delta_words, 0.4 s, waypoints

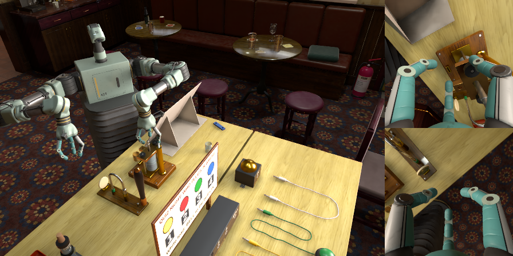R -587 876 1013, 10 94 -31, -97 16 17, 53, tips 0 -34 146, 30 17 147, -30 17 146. L -251 916 1164, 2 100 2, 90 -1 -44, 65, tips 0 52 148, 30 -18 147, -30 -17 147. Base. Camera 1085, -2 59 81, 100 3 0

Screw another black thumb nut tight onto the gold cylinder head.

R left 1 up 1 away 1 tipaway 0 open 1t500500500i500500500m500500500 L right 17 up 1 near 17 tipnear 1 cw 5 tipleft 1 close 20t500469495i500499500m500500500 B500499499
